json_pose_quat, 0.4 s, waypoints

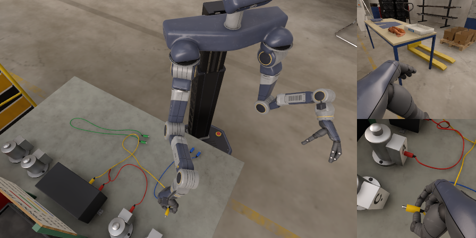R 566 -393 889, 55 -1 -83, -65 -64 -42, 2, tips 14 34 106, 18 57 108, 6 45 63, -10 44 55, -22 42 51. L 511 277 1037, 37 -52 -77, -89 -43 -14, 96, tips 15 12 123, 21 -106 124, 4 -106 125, -13 -107 122, -28 -104 102. Base. Camera 745 -404 1838, -55 14 -82, 24 97 1
{"right": {"position": [0.566, -0.393, 0.889], "rotation": [0.117, -0.865, 0.409, -0.264], "gripper": 0.002, "thumb": [0.014, 0.034, 0.106], "index": [0.018, 0.057, 0.108], "middle": [0.006, 0.045, 0.063], "ring": [-0.010, 0.044, 0.055], "little": [-0.022, 0.042, 0.051]}, "left": {"position": [0.511, 0.277, 1.037], "rotation": [0.120, 0.783, -0.522, 0.315], "gripper": 0.096, "thumb": [0.015, 0.012, 0.123], "index": [0.021, -0.106, 0.124], "middle": [0.004, -0.106, 0.125], "ring": [-0.013, -0.107, 0.122], "little": [-0.028, -0.104, 0.102]}, "base": [0.000, 0.000, 0.000]}

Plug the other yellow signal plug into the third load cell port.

{"right": {"rotation": [0.118, -0.865, 0.409, -0.264], "gripper": 0.000, "thumb": [0.015, 0.042, 0.102], "index": [0.020, 0.047, 0.102], "middle": [0.007, 0.045, 0.062], "little": [-0.022, 0.042, 0.050]}, "left": {"position": [0.510, 0.277, 1.037]}, "base": [0.000, 0.000, 0.011]}
